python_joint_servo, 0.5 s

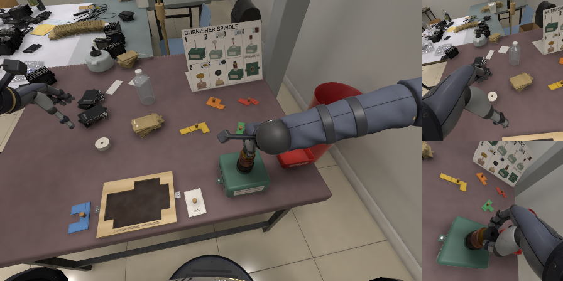R joints 98 34 -122 123 40 -69 107, 475 -107 200, -1 -1 -100, 100 -1 -1, 28, tips 17 25 124, 23 68 125, 6 69 125, -10 40 61, -20 39 55. L joints 87 90 -93 111 71 -44 63, 520 420 308, 18 -39 -90, -90 -43 0, 96, tips 15 12 123, 21 -106 124, 4 -106 125, -13 -107 122, -28 -104 102. Torso joints 794. Base. Head 2 53. Camera 124 2 712, 60 2 -80, 3 -100 0
right.servo_j([1.709, 0.592, -2.135, 2.153, 0.700, -1.210, 1.867])
right.gripper.move(0.028)
right.move_thumb(0.017, 0.025, 0.124)
right.move_index(0.023, 0.068, 0.125)
right.move_middle(0.006, 0.069, 0.125)
right.move_ring(-0.010, 0.040, 0.061)
right.move_little(-0.020, 0.039, 0.055)
left.servo_j([1.522, 1.572, -1.619, 1.939, 1.239, -0.765, 1.102])
left.gripper.move(0.096)
left.move_thumb(0.015, 0.012, 0.123)
left.move_index(0.021, -0.106, 0.124)
left.move_middle(0.004, -0.106, 0.125)
left.move_ring(-0.013, -0.107, 0.122)
left.move_little(-0.028, -0.104, 0.102)
torso.move(0.794)
base.move(0.000, 0.000, 0.000)
head.move(0.027, 0.931)

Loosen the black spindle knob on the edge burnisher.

right.servo_j([1.960, 0.648, -2.467, 2.040, 0.838, -0.324, 1.012])
right.gripper.move(0.013)
right.move_thumb(0.015, 0.042, 0.120)
right.move_index(0.022, 0.062, 0.123)
right.move_middle(0.006, 0.063, 0.123)
right.move_ring(-0.010, 0.041, 0.057)
right.move_little(-0.021, 0.039, 0.053)
left.servo_j([1.522, 1.570, -1.618, 1.937, 1.239, -0.767, 1.102])
head.move(0.026, 0.929)
